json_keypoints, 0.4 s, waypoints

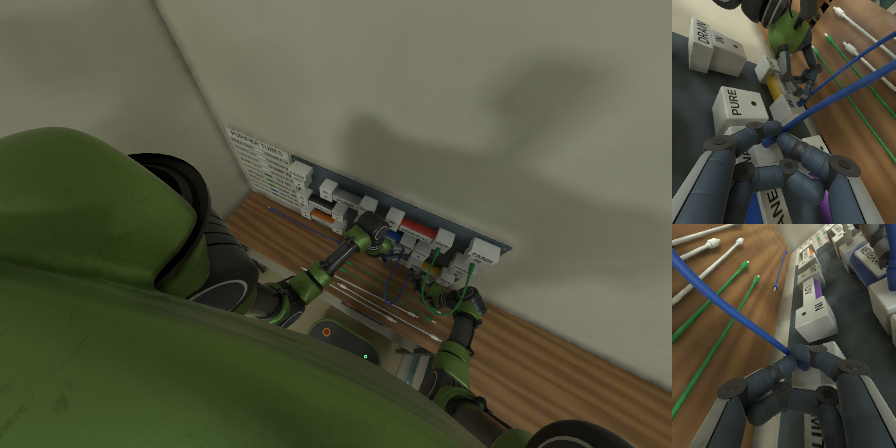R 477 -112 879, 38 83 -40, 54 15 83, 0, tips 0 4 141, 12 16 146, -12 -19 99. L 479 -18 1002, 38 -64 -66, -54 43 -72, 0, tips 0 1 140, 12 -11 145, -12 22 98. Base. Camera 89 31 1795, 43 24 -87, 49 -87 0
{"right": {"points": [430.8, -211.9, 927.5, 471.3, -113.5, 871.0, 482.1, -110.5, 887.6], "thumb": [0.0, 4.1, 140.8], "index": [11.5, 15.6, 145.5], "middle": [-11.5, -19.4, 98.9]}, "left": {"points": [432.9, 58.9, 1081.4, 473.2, -14.0, 994.4, 483.9, -22.6, 1008.9], "thumb": [0.0, 1.4, 139.8], "index": [11.5, -11.0, 145.0], "middle": [-11.5, 21.6, 97.6]}, "base": [0.0, 0.0, 0.000]}

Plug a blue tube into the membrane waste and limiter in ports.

{"right": {"points": [428.4, -210.8, 928.7, 469.8, -112.8, 872.2, 480.6, -109.9, 888.8], "thumb": [0.0, 23.5, 128.1], "index": [11.5, -11.9, 130.6], "middle": [-11.5, -21.8, 97.6]}, "left": {"points": [433.5, 59.5, 1081.3, 472.9, -13.6, 994.1, 483.7, -22.2, 1008.5], "thumb": [0.0, -8.5, 134.5], "index": [11.5, 15.2, 128.9], "middle": [-11.5, 21.6, 97.7]}, "base": [1.0, 0.0, 0.000]}
